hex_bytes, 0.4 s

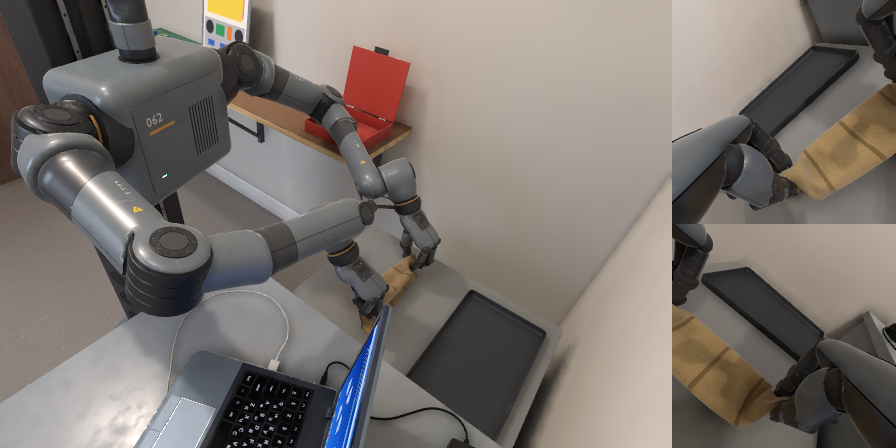R 110 687 532, 0 100 0, 79 0 -61, 0, tips 17 36 125, 24 52 126, 6 52 124, -14 43 56. L 233 688 671, -1 100 1, -70 -1 71, 0, tips 16 -36 124, 24 -54 125, 6 -52 125, -14 -43 56. Base. Camera 753, 4 65 76, 100 -6 0

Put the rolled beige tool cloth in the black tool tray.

7FCAB97507AC8077E0FFF8008008008008008008008008008008008007AC5587528507FC7F2FEC800800800800800800800800800800800800800800800
